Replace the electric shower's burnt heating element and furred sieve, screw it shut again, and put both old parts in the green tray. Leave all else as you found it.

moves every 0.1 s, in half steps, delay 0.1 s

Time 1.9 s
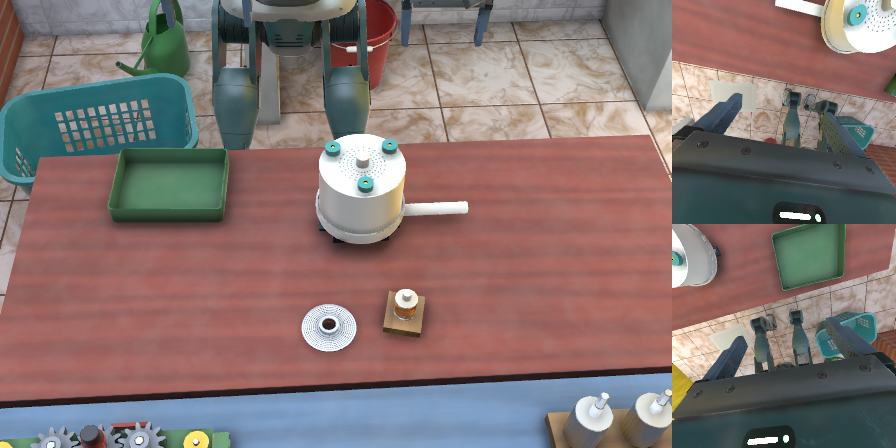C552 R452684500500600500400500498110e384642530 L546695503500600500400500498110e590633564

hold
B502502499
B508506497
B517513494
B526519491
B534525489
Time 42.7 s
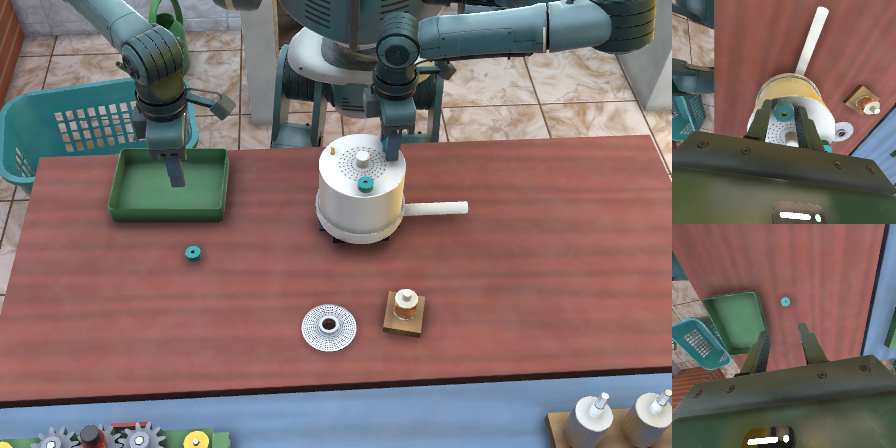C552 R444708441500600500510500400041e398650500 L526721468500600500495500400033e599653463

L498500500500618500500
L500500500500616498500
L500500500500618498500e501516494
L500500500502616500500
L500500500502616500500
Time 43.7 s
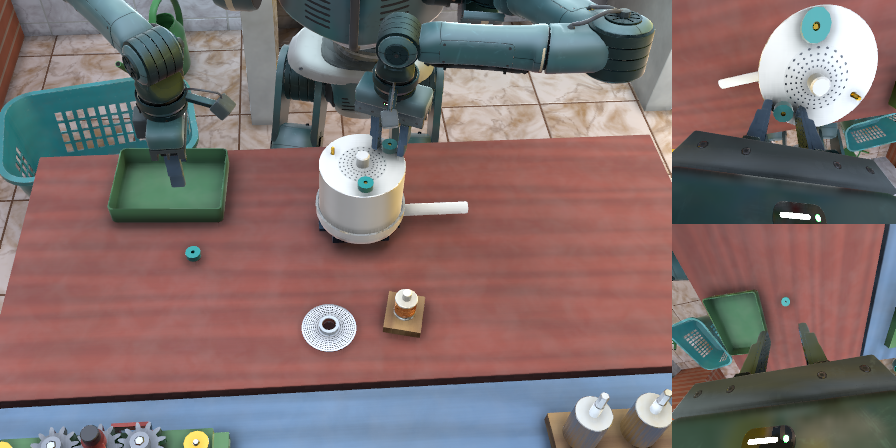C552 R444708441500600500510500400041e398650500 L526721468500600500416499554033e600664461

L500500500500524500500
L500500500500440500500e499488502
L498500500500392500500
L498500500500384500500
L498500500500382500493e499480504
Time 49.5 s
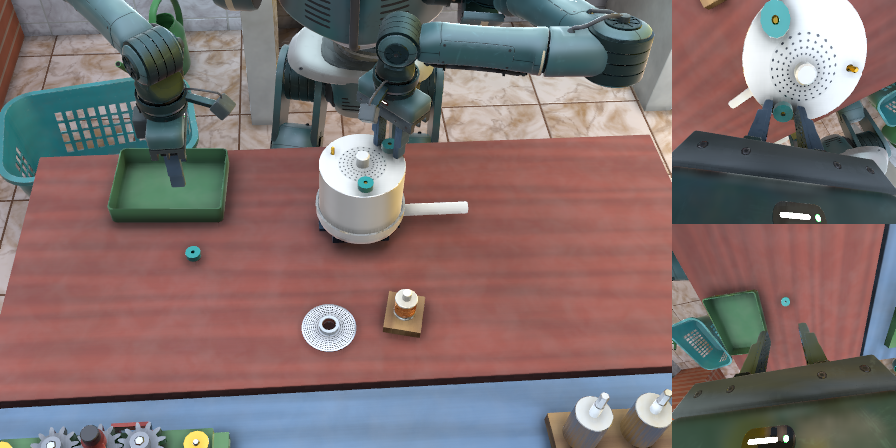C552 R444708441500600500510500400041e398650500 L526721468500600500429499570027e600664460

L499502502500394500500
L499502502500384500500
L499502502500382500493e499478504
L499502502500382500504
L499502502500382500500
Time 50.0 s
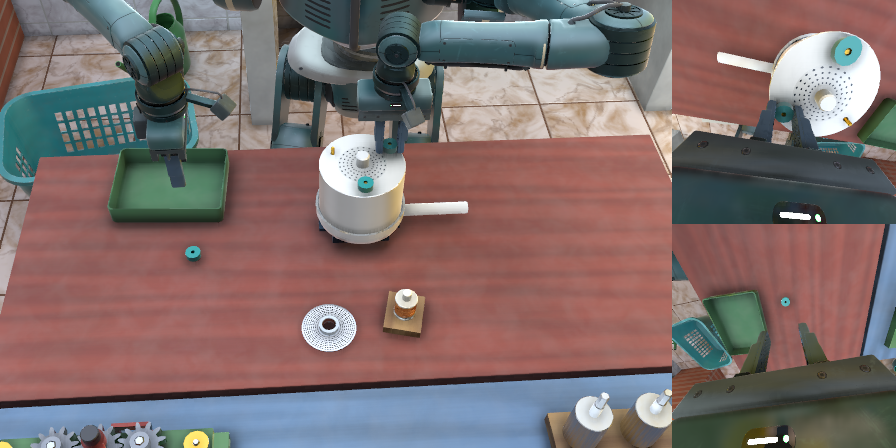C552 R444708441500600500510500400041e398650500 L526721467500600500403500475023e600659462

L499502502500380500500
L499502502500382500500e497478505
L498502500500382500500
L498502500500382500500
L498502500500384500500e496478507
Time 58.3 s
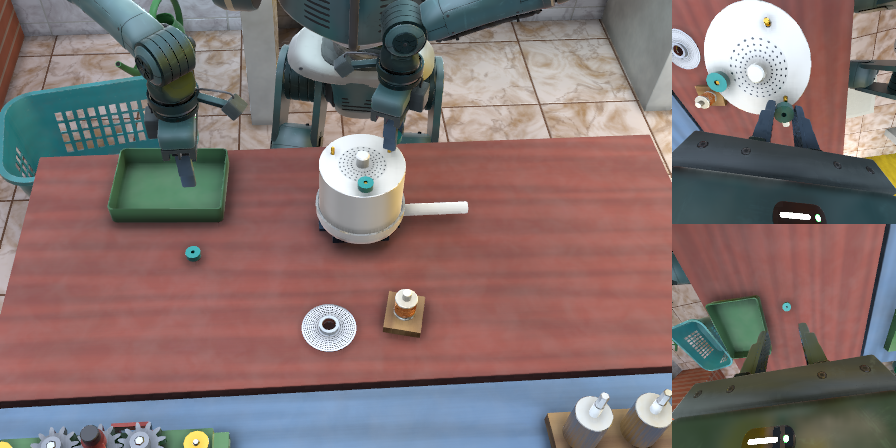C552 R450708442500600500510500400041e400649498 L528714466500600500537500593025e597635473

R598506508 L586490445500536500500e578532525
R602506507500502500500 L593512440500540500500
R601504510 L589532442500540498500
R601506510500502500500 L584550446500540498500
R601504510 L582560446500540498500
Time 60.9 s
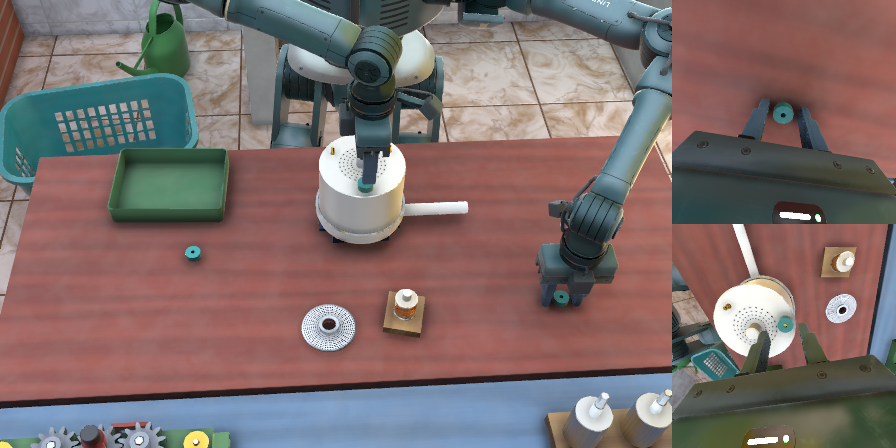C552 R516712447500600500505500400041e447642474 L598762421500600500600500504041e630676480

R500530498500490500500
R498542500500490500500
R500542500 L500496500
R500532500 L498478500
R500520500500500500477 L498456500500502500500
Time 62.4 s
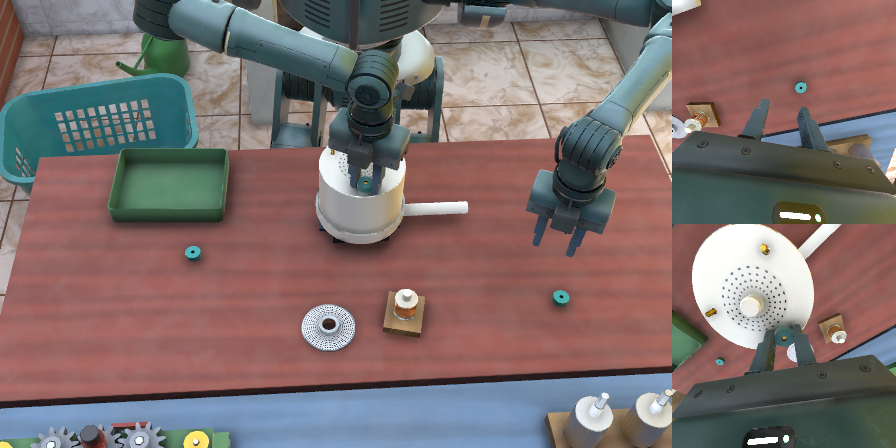C552 R515721447500600500598500479025e445656469 L587725425500600500589500455041e631664485

R502500500502384500500 L472432511502536500500
R502500500501384498500e497514497 L474436510502534500500
R502500501500382498500 L479450509500526500500
R502500501500384498500 L487466505500524500500
R504500501501384498500 L492484502502552500500e495490497
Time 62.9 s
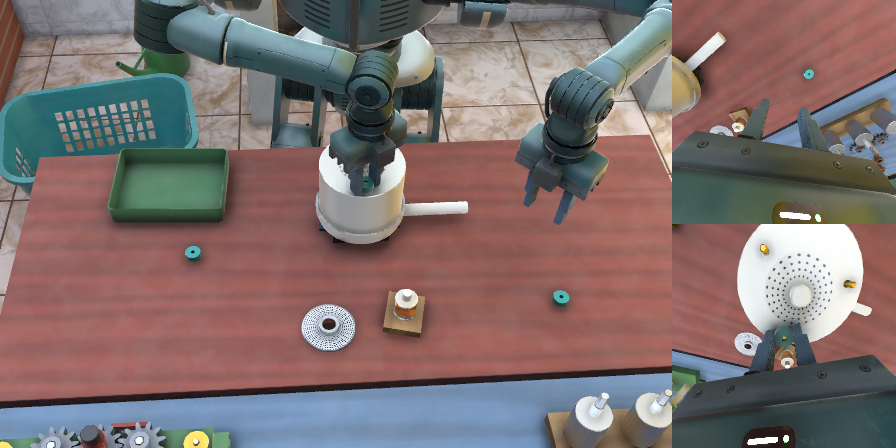C552 R515721446499600500568500573025e444660468 L580710428500600500573500432041e629659484

R504500501501384498500 L496494501502586500500e498496499
R504500501501384498500 L500500500502604500500
R504500501501382498500 L502502500502608500500
R505500503501382498500 L502502500502608500500
R505500503502384500500 L500500500500608500500e502504501
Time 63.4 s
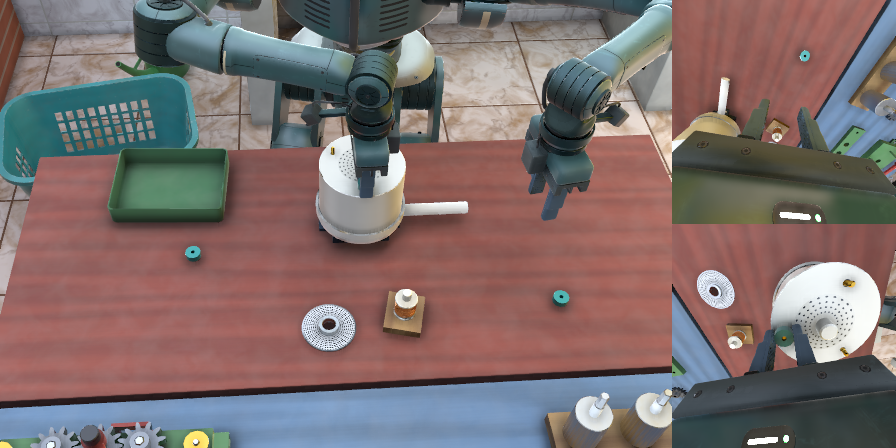C552 R515721446499600499482500598025e443664467 L580708428500600500512500401041e629660483

R505500503502382500500 L500500500500610500500
R505500503502384500500 L500500502502608500500
R503500503504384499500 L500500502502608500500
R503500503504384499500 L502500500502608500500e500502498
R503500503502384500500 L502500500502608500500
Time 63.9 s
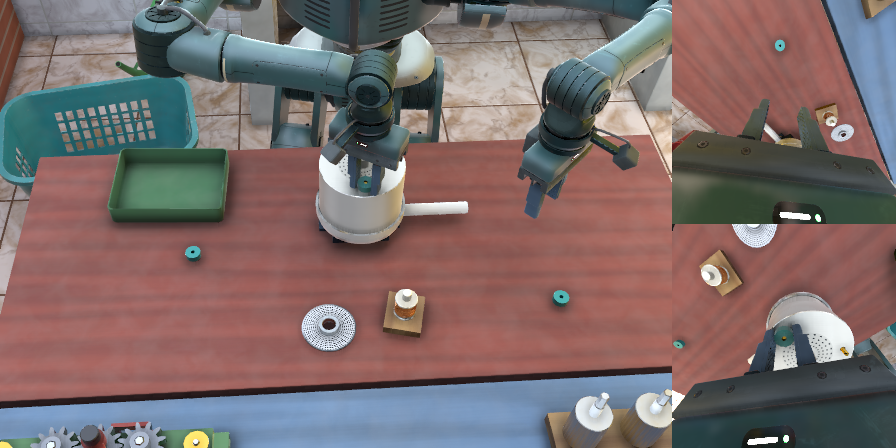C552 R515721446500600500403500524025e443668466 L580708428500600500419500442041e629662483

R503502503502384500500 L500500500502602500500
R503502503502382500500 L500502502502580500500
R503502503502390500500e502502500 L500500500500554500500
R503502503502428500500 L500500500500528500500
hold
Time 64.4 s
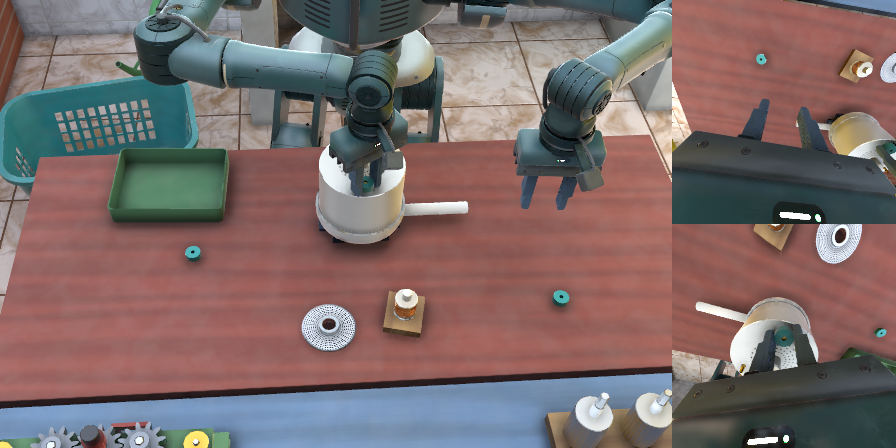C552 R515721446500600500422500437025e443670466 L580708428500600500400500506041e629663483

hold
hold
R501502504500546500510
R501502504500592500508
R501502504502616500500
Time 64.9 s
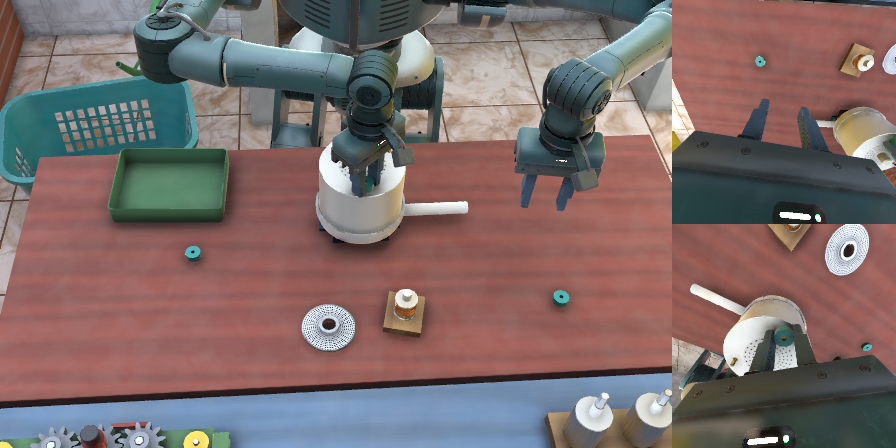C552 R515721446500600500423500436025e443669466 L580708428500600500401500510041e629663483

R500500500500620500500
R500500498500618500500
R500500500500616500500
R500500500500618500500
R500500500500618500500
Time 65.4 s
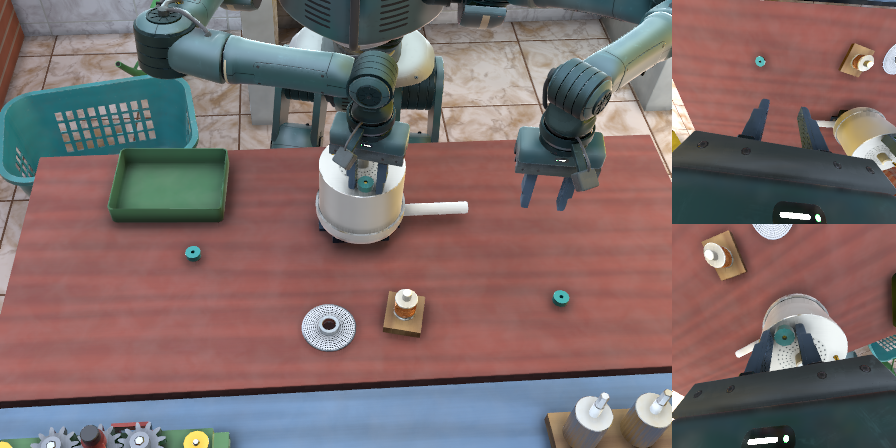C552 R515722447500600500410500544033e443667466 L580708428500600500401500510041e629663483

R500500500500616500500e501480504
R500500500500616500500
R500498500500616500500
R500500500500616500500
R500500500500618500500
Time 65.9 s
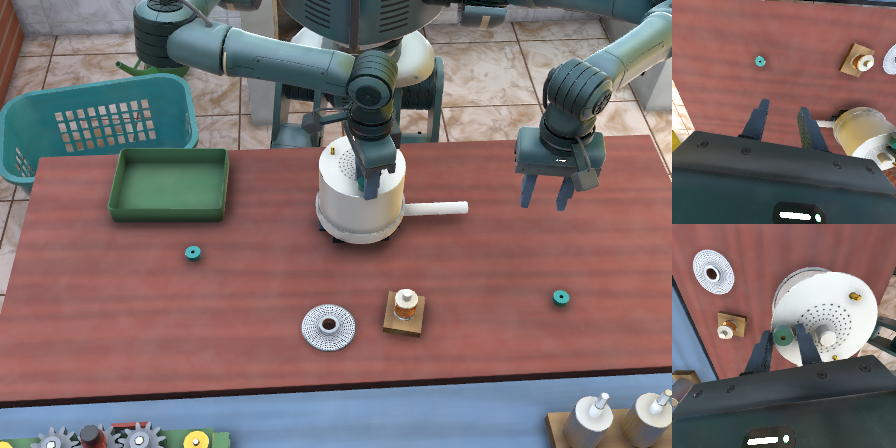C552 R515721447500600500492500600033e443663467 L580708428500600500401500510041e629663483

R500500500500618502500
R500500500500618502500
R500500500500618500500
R500500500500618500500
R500500500500616500500
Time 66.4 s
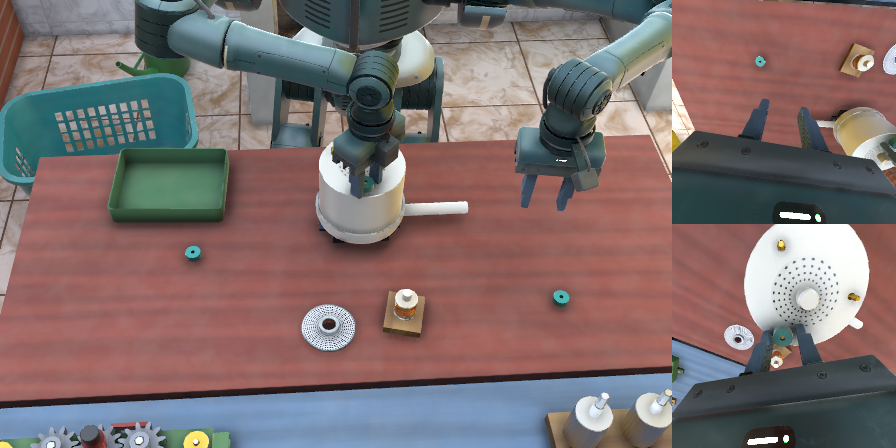C552 R515722447500600500583500557033e444659468 L580708428500600500401500510041e629663483

R500500500500618500500e506474507
R500500500500616502500
R500498500500616502500
R500500500500616500500
R500500500498616500500
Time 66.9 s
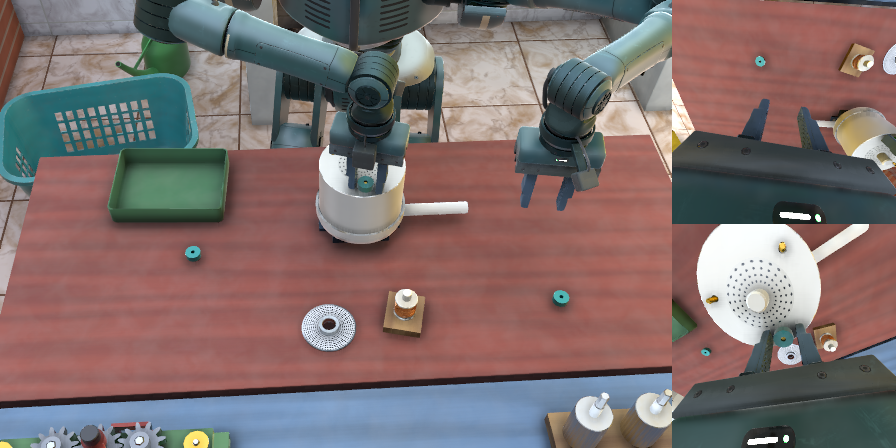C552 R516721447500600501594500466033e445654469 L580708428500600500401500510041e629663483

R500500500500602500485
R500500500500524502500
R500500500500438500500
R500500500500392500500
R500500500500384500500
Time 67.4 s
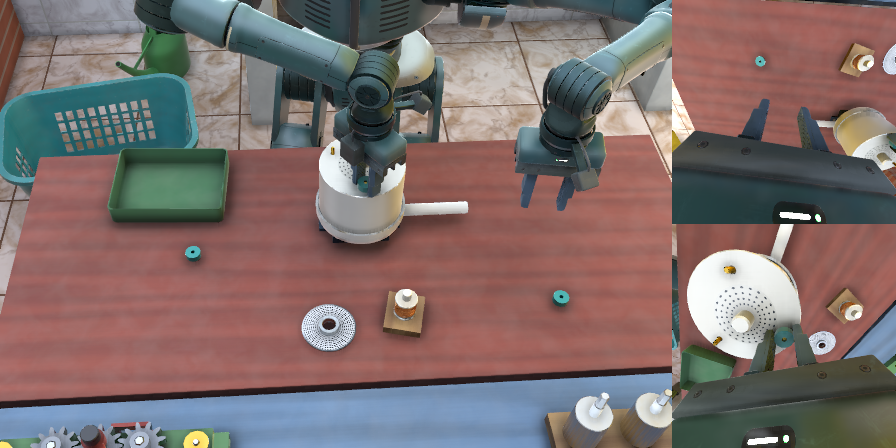C552 R515721447500600500573500431025e446652470 L580708428500600500401500510041e629663483

R500500500500384500491
R502500500502382500500
R502500500502382500500
R502500500501384498500e497512497
R504500499500384498500
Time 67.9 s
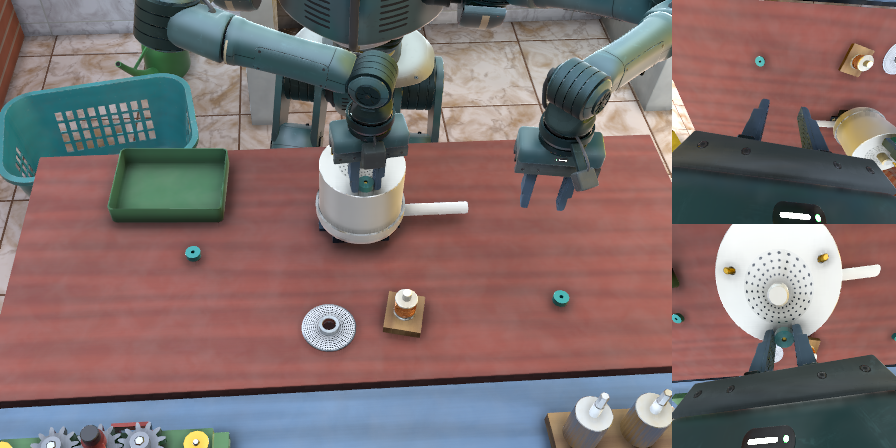C552 R515721447499600500593500538025e444659468 L580708428500600500401500510041e629663483

R504500499500382498500
R504500499501382498500
R504500501501382498500
R504500501501384498500
R506500501501382498500
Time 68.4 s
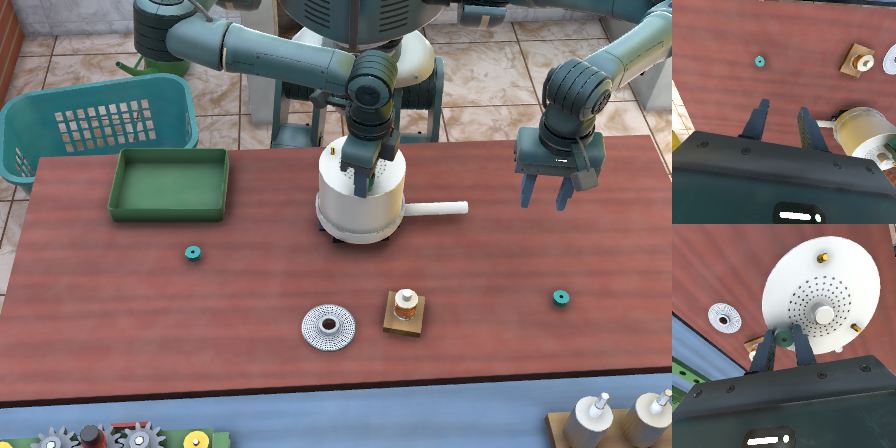C552 R515721446499600500515500599025e443663467 L580708428500600500401500510041e629663483

R507500503501382498500
R505500503501382498500
R505500503504380499500
R505500505504382499500
R505500505502382500500
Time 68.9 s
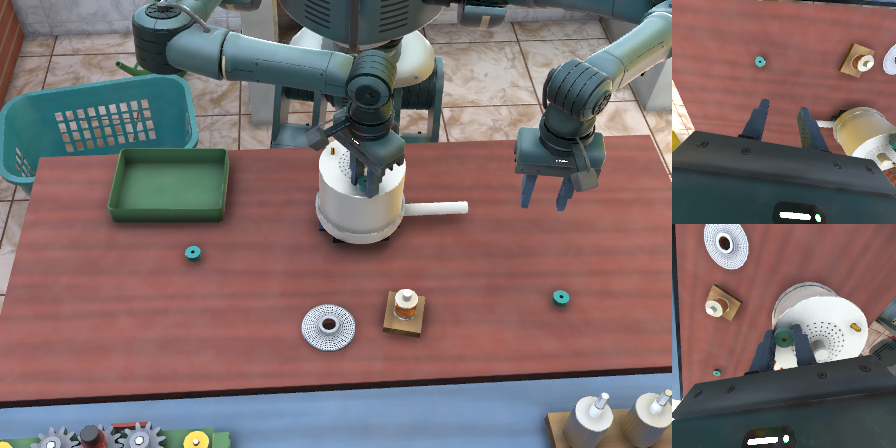C552 R515721446500600499421500562025e443667466 L580708428500600500401500510041e629663483

R505500505502384500500e502504500
R503500505502382500500
R503500505502382500500
R503500505502382500500
R501500506502390500500
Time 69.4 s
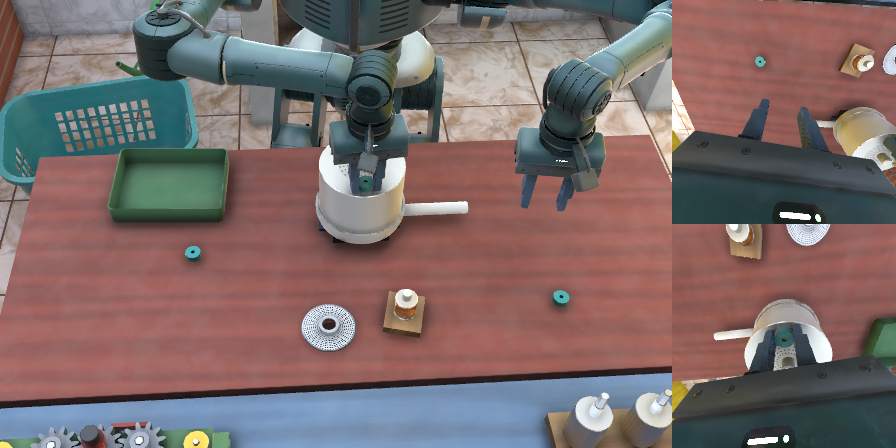C552 R515721446500600499407500463025e443669466 L580708428500600500401500510041e629663483

R501500506502428500500
R501500504502470501500
hold
hold
R501500504502546500510
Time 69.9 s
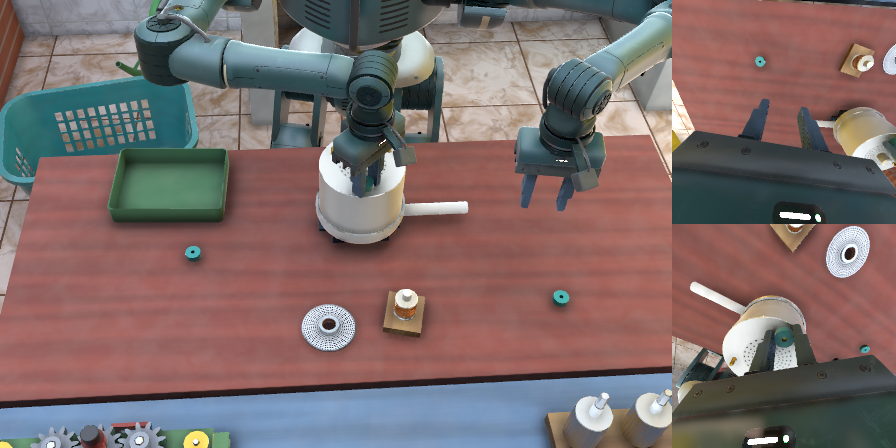C552 R515721446500600500431500428025e443670466 L580708428500600500401500510041e629663483

R501500504502594500508
R501500504500618500500
R498502500500618502500
R500502500500616502500
R500500500500616500500e500482502
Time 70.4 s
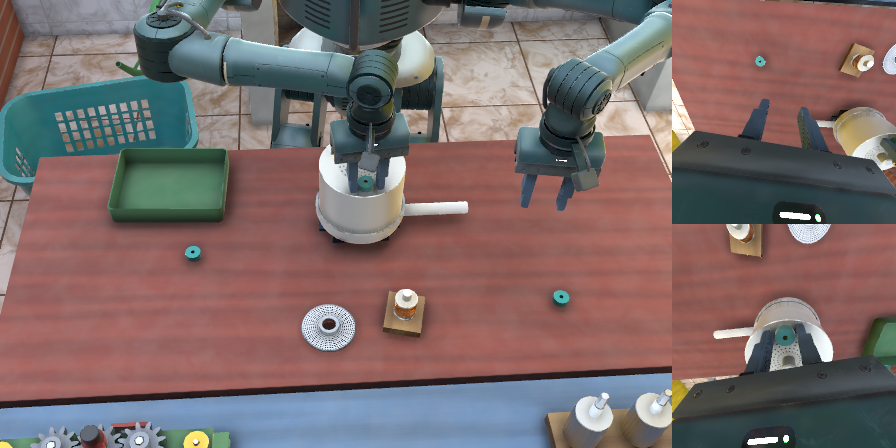C552 R515722447500600500400500493033e443669466 L580708428500600500401500510041e629663483

R500498500500616500500
R500500500500618500500
R500502500500616500500
R500500500500618500500
R500498500500618500500
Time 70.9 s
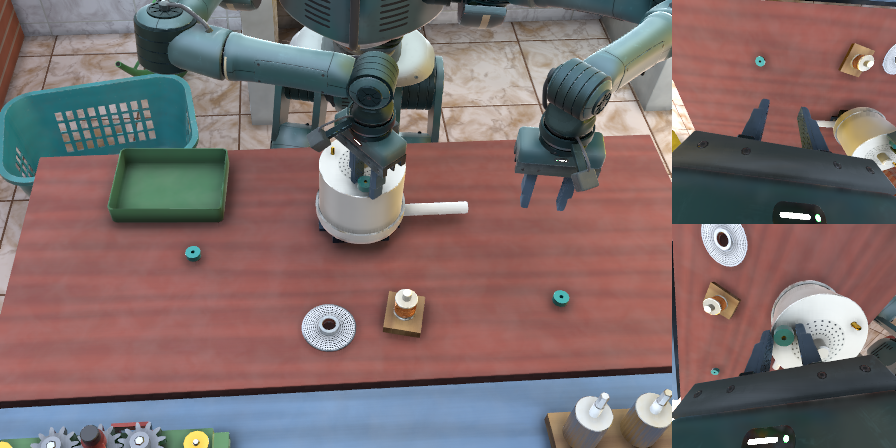C552 R515722446500600500443500582033e443666466 L580708428500600500401500510041e629663483

R500500500500618500500
R500500500500616500500
R500500500500616502500e503478505
R500500500500616502500
R500500500499618502500
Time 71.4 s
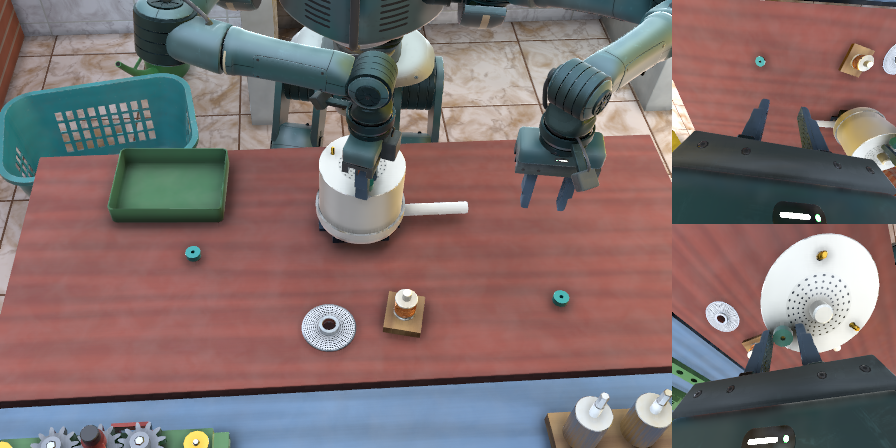C552 R515722446500600501553500585033e444661468 L580708428500600500401500510041e629663483

R500500500498616500500
R500500500500616500500
R500500500500616500500
R500500500500616500500
R500500502500616500500
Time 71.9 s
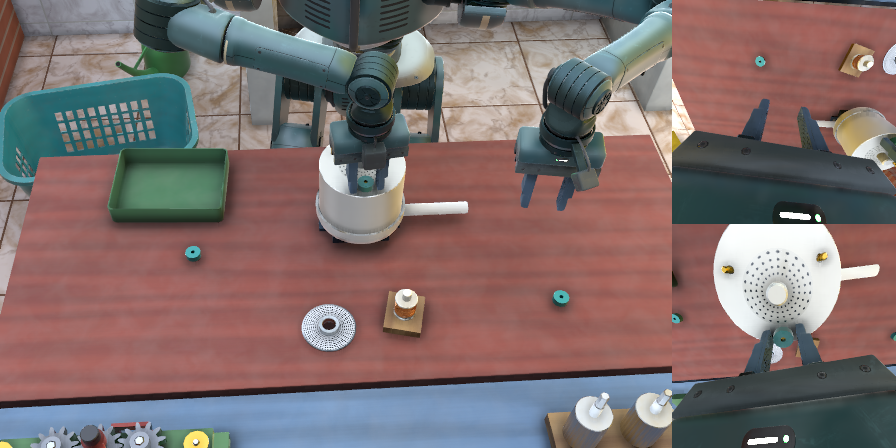C552 R515722446500600500600500497033e445656469 L580708428500600500401500510041e629663483

R498500500500616502500e508472508
R500500500500618502500
R500500500500602500485
R500500500500524500500
R500498500500438500500
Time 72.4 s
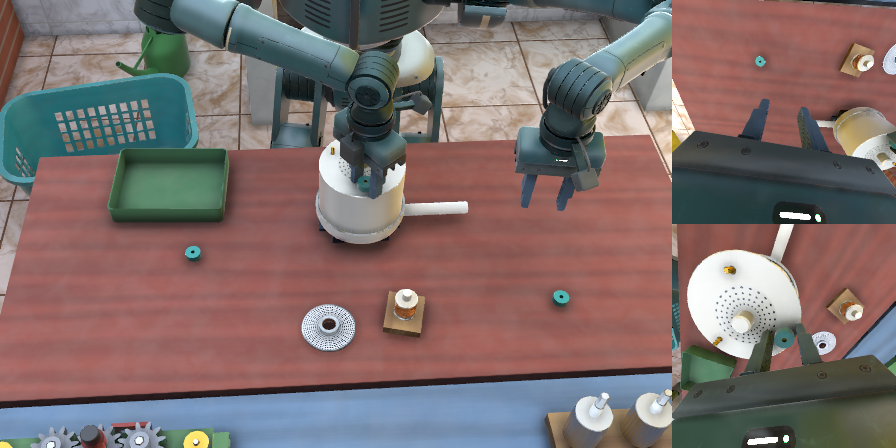C552 R515722447500600500559500420031e446651470 L580708428500600500401500510041e629663483

R500500500500394500500
R500500500500384500500
R500500500500384500491
R502500500501382498500
R502500500501382498500
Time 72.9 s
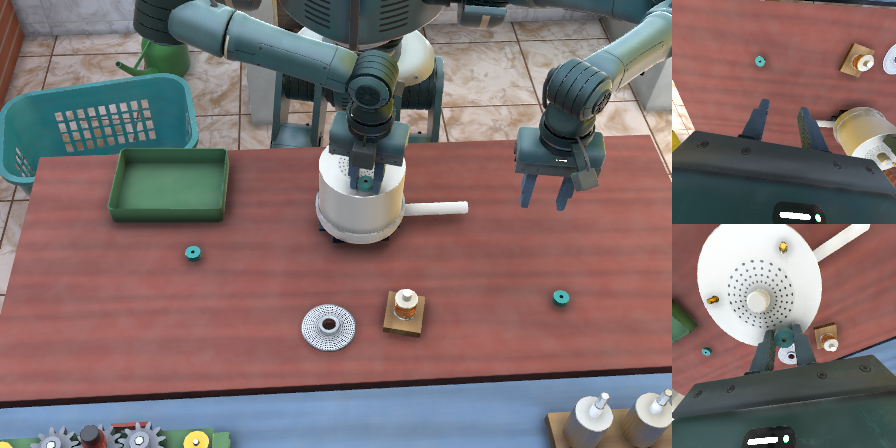C552 R515722447500600500600500497025e444657468 L580708428500600500401500510041e629663483

R502500500500382498500
R504500499500382498500
R504500499501382498500
R504500499501384498500e499514496
R504500501501384498500
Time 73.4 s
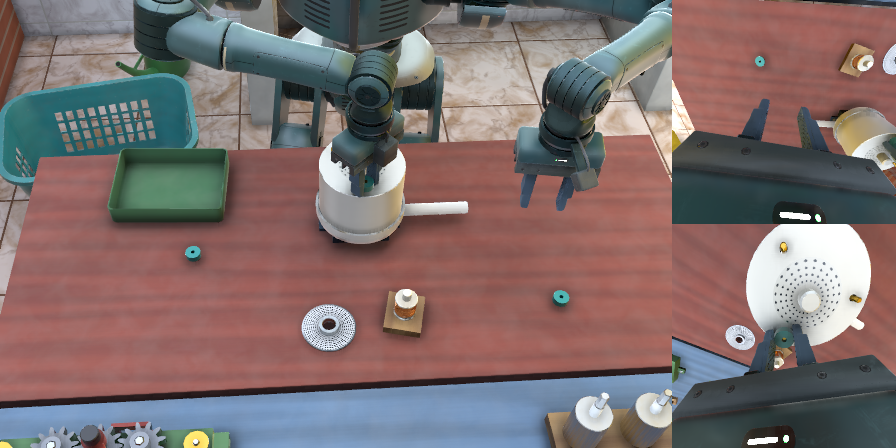C552 R515722447499600500553500585025e444662467 L580708428500600500401500510041e629663483

R504500501501382498500
R504500501501382498500
R505500503501382498500
R505500503502382500500
R505500503502382500500
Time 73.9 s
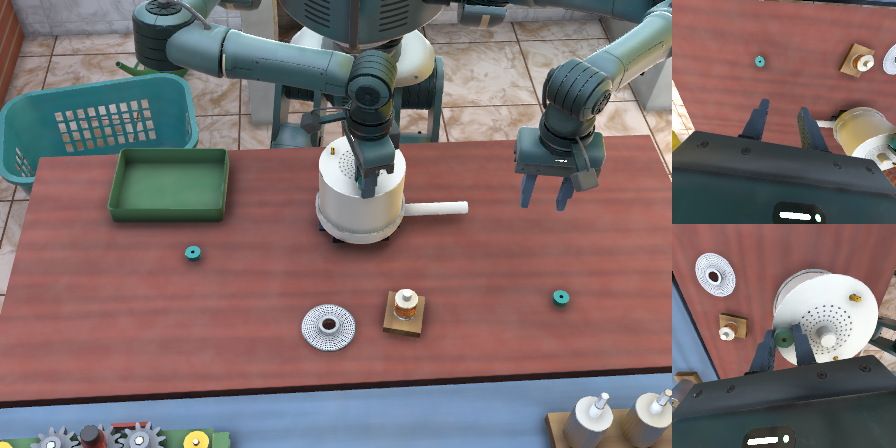C552 R515722446499600499454500589025e443666466 L580708428500600500401500510041e629663483

R505500503502382500500
R505500505504382499500
R503500505504382499500e502504500
R503500505502384500500
R503500505502384500500
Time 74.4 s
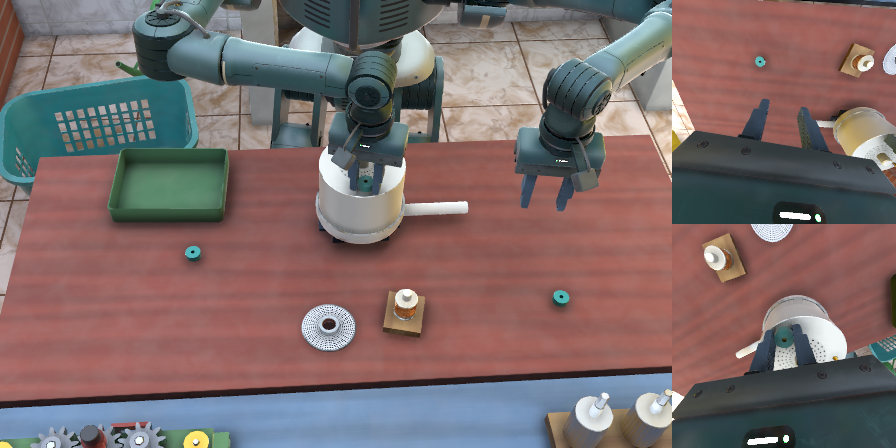C552 R515721446500600500401500514025e443668466 L580709428500600500401500510041e629663483

R503500505502382500500
R503500505502388500500
R501500504502428500500
R501500504
hold
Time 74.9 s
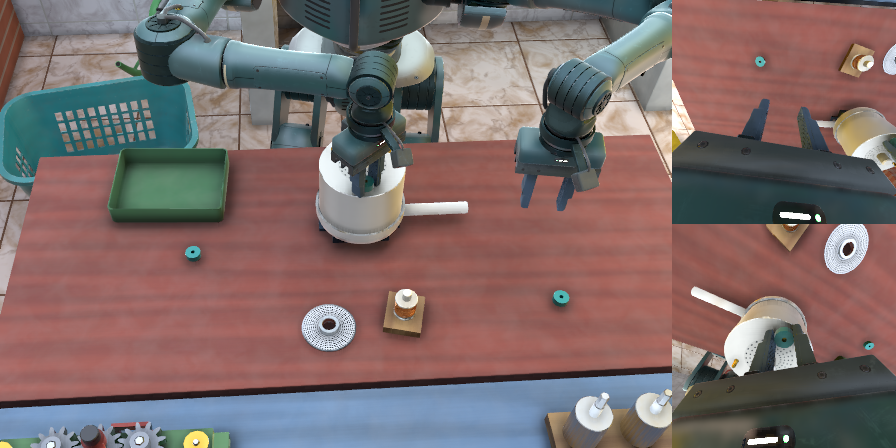C552 R515721446500600500430500428025e443671466 L580708428500600500401500510041e629663483

hold
R501500504500546500510
R501500504500592500508
R501500504502618500500
R501500504502620500500
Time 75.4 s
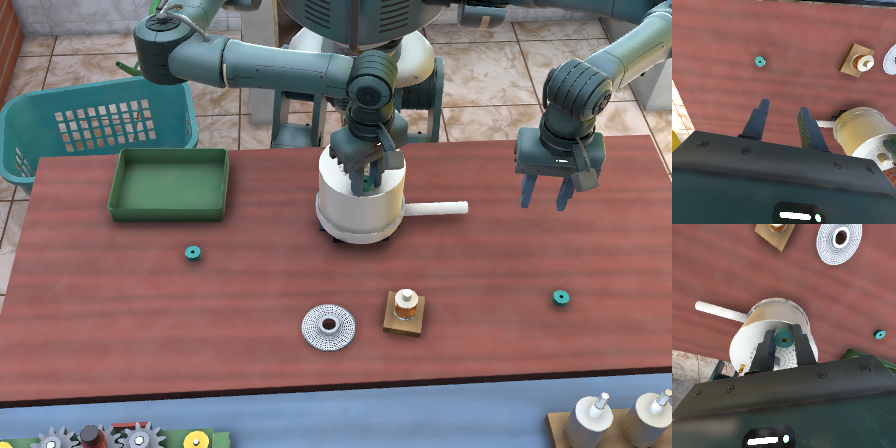C552 R515721446500600499412500452025e443670466 L580708428500600500401500510041e629663483

R501500504502618500500
R500500502500618502500
R500500500500618502500e500484502
R500500500500618500500
R500500500500618500500
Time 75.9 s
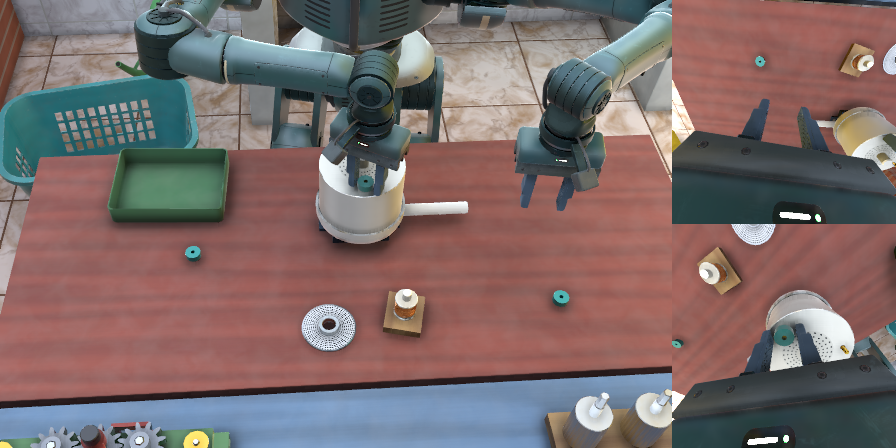C552 R515721447500600500421499561033e443667466 L580708428500600500401500510041e629663483

R500502500500618500500
R500500500500618500500
R500500500500618500500e501480504
R500500500500616502500
R500500500500618502500
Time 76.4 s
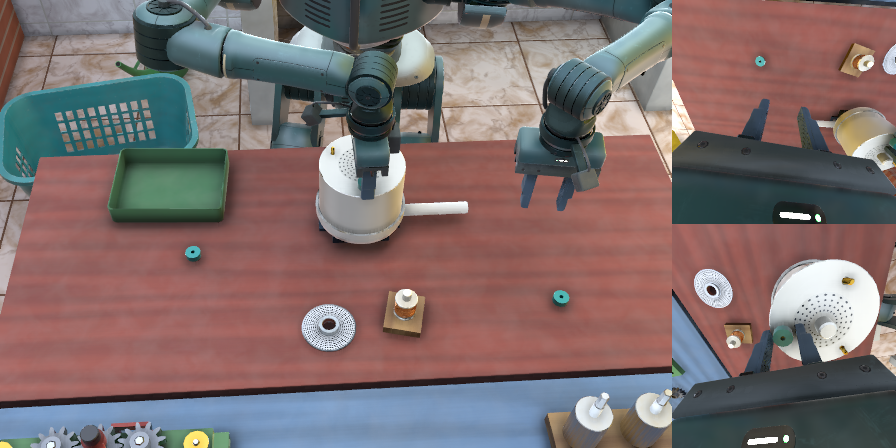C552 R515722447500600500514500599033e444663467 L580708428500600500401500510041e629663483

R500500500500616500500
R500500500498616500500
R500500500498616500500
R500500500500616502500
R500500500500616500500e506476507
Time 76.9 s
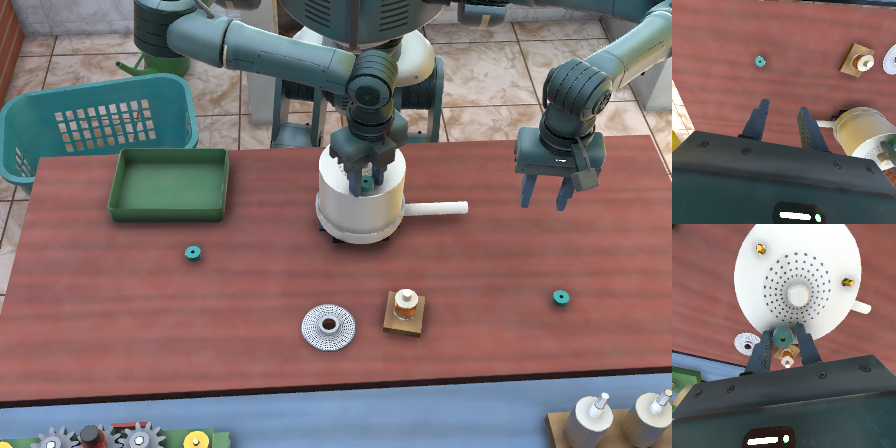C552 R515722447500600500588500547033e444660468 L580708428500600500401500510041e629663483

R500500500500618500500
R500500500500618500500
R500500500500602502485
R500498500500526500500
R500500500500442500500
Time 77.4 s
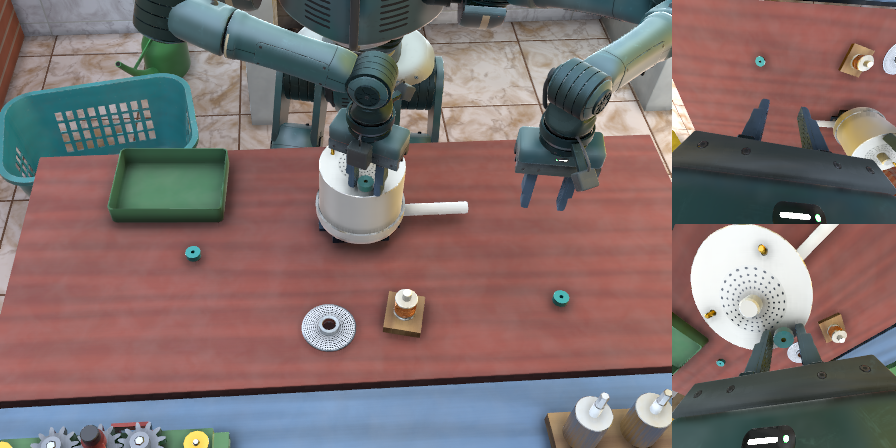C552 R515722447500600500585500447027e445654469 L580708428500600500401500510041e629663483

R500500500500398498500
R502500500500388500500
R502500500500386500492
R502500500501386498500
R504500499501388498500
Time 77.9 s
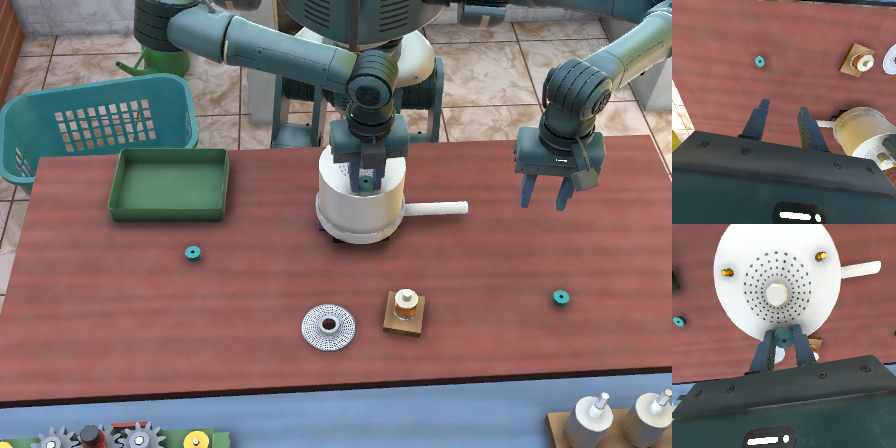C552 R515722447499600500597501525025e444659468 L580708428500600500401500510041e629663483

R504500499500388498500
R504500499500388498500e499514496
R504500501501386498500
R504500501501386498500
R506500501501386498500
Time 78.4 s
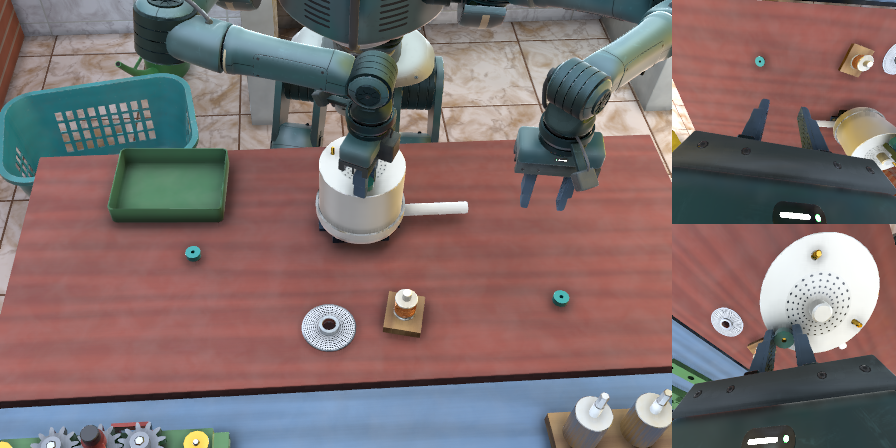C552 R515722446499600500531500595025e443663467 L580708428500600500401500510041e629663483

R507500503501386498500
R507500503501388498500
R505500503502386500500
R505500503502388500500
R505500505504386499500e502504500
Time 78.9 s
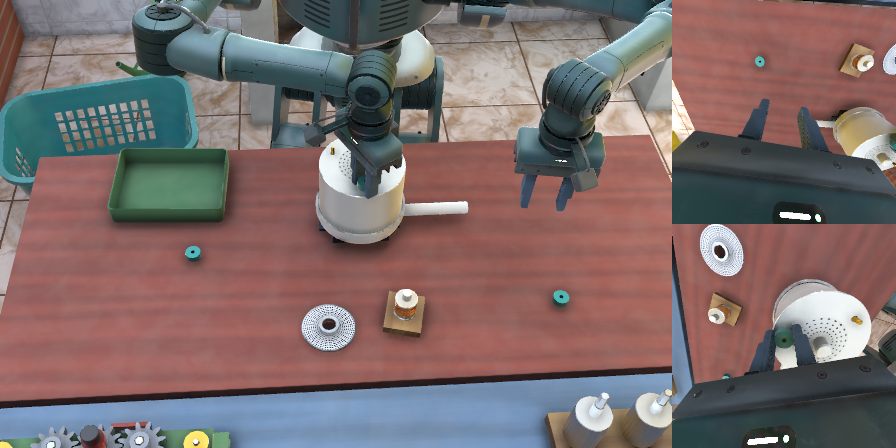C552 R515722446499600499429500571025e443667466 L580708428500600500401500510041e629663483

R505500505504386499500
R503500505502386500500
R503500505502388500500
R503500505502386500500
R503500505502388500500
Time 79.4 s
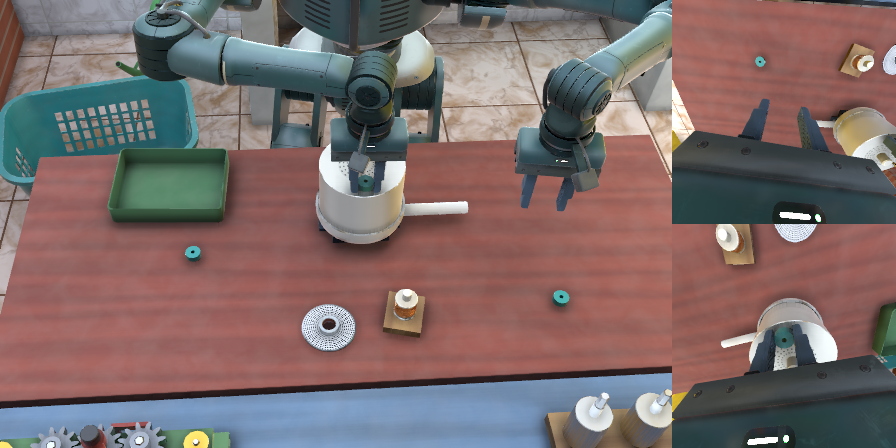C552 R515721446500600500402500478025e443669466 L580708428500600500401500510041e629663483

R501500506502388500500
R501500504502394500500
R501496504502430500500
R501492504500472500500
R501492504
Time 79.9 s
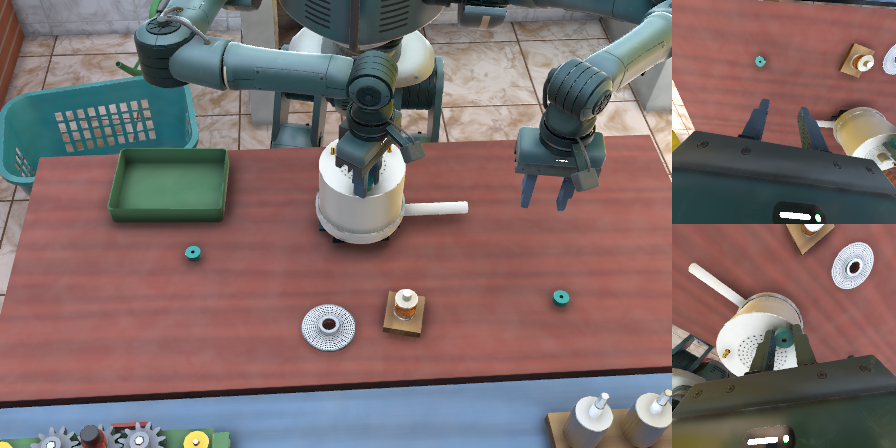C552 R515721446500600500448500415025e443671466 L580708428500600500401500510041e629663483

hold
hold
hold
R494474501
R486452501502502500500 L497500503
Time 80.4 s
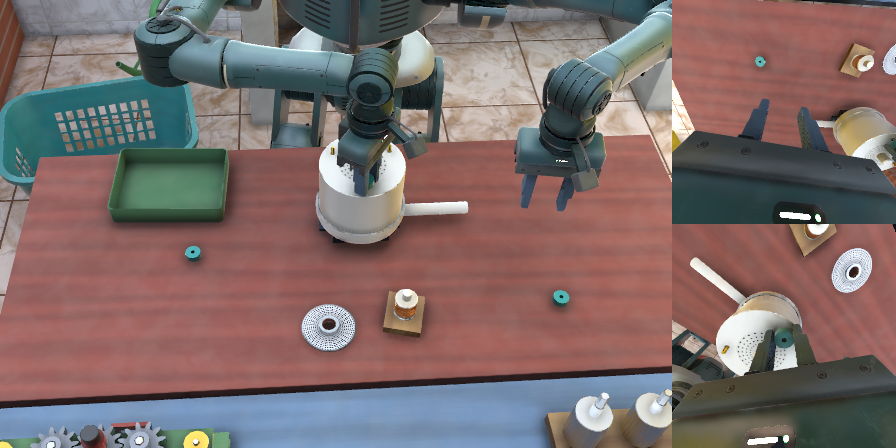C552 R515720446500600500449500414025e443671466 L580708428500600500401500510041e629663483

R463450500502514500500 L482500510
R440464498500528502500 L461502519e492490494
R419480496500538502500 L435504531e484486485
R411494496500540500500 L419504541e477484479
R409508496500540500500 L410504545e469484472
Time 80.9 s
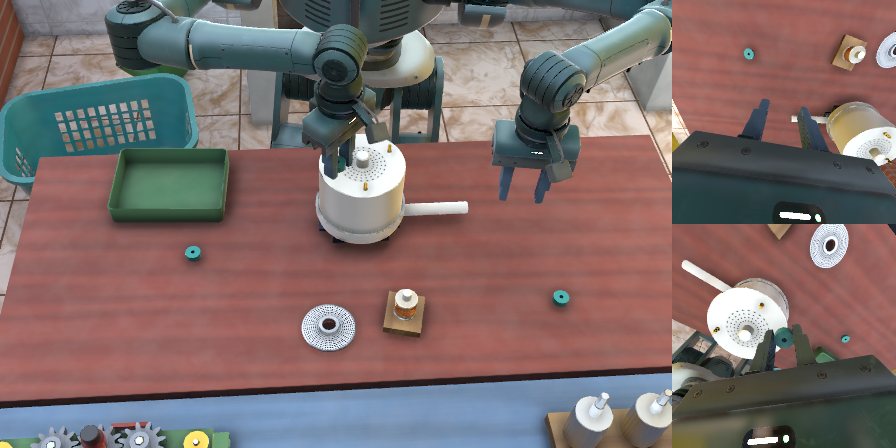C552 R499711446500600500430500429025e429666470 L568709434501600500401501510041e626660480

R413518498500540500500 L408504546e464482469
R419532498500540502500 L410504545500500502500
R423546497500540502500 L408504546
R429556496500540500500 L410504545
R432562497500540500500 L408506546
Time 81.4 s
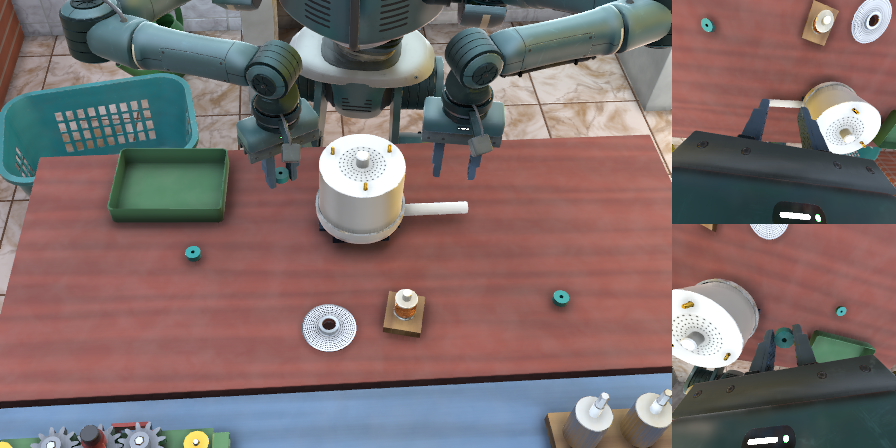C552 R478720445500600500409500458025e412672479 L544710446500600500401500510041e614656471

R432566497500540500500e451526536 L408506548e435476466
R434568499500540500500 L408506548
R438568498500540500500 L412504545
R444572499500538500500 L417504542
R450576497500538500500 L435502531
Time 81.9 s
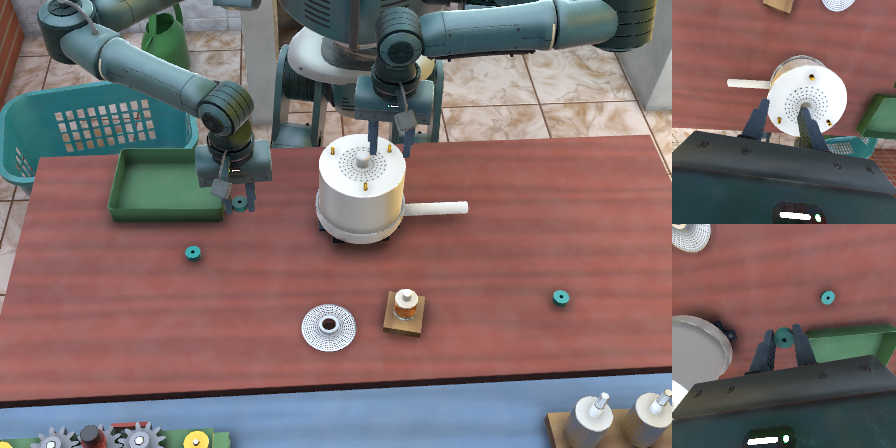C552 R462738445500600500400500493025e400680488 L521711458501600500401501510041e595651462

R456574498500538500500 L456502523
R467560499500530502500 L478502511
R477544499500528502500
R489522498498556500500
R496506501500586500500
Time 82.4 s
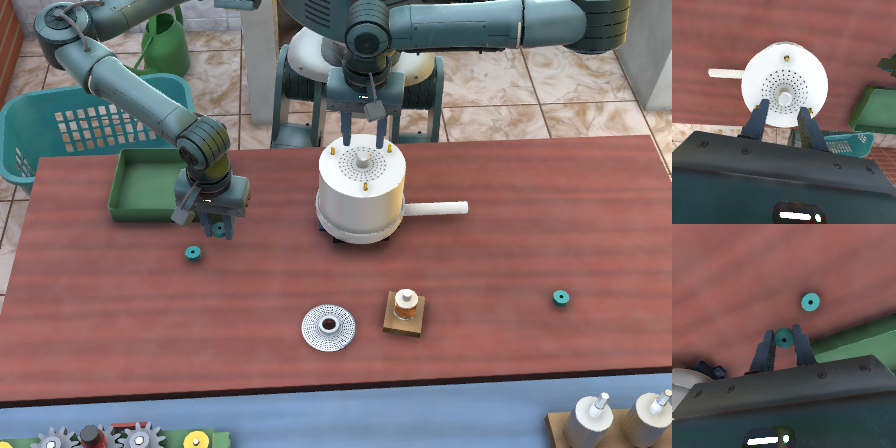C552 R454752445500600501402500521025e397685492 L515712461500600500400500510041e589651461

R500500500500580500500e500498500
R502502500500554500500
R502512500500526500500
R500524500500508500500
R500520500
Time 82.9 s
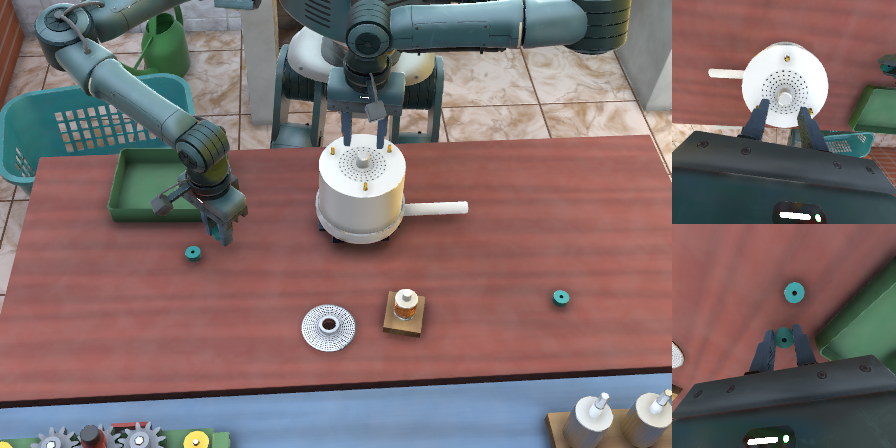C552 R454754445500600501425500566025e397686492 L515712461500600500401500510041e589651461

hold
hold
hold
R500516500 L500514500
R498532500 L500530500e500506498
R500534500 L500540500
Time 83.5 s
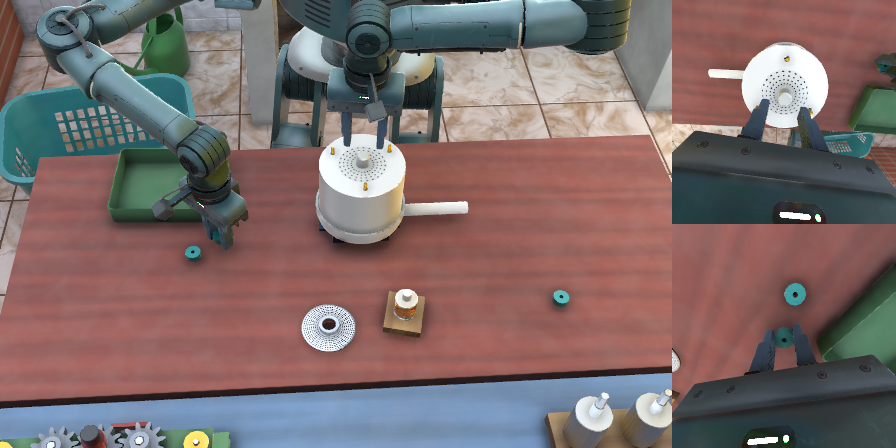C552 R454758445500600501425500566025e398689492 L515714461500600500400500510041e589652460

R500524500 L500538500
R500512500 L500530500
L500520500
L500510500
R500500500
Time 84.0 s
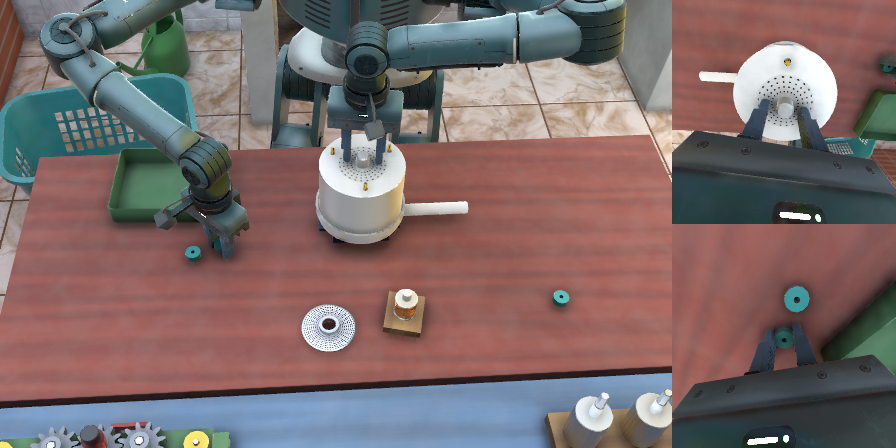C552 R454762445500600500425500566025e398690492 L515721461500600500400500510041e588654459

hold
R500500500500500500516 L500500500500500500476
hold
hold
hold
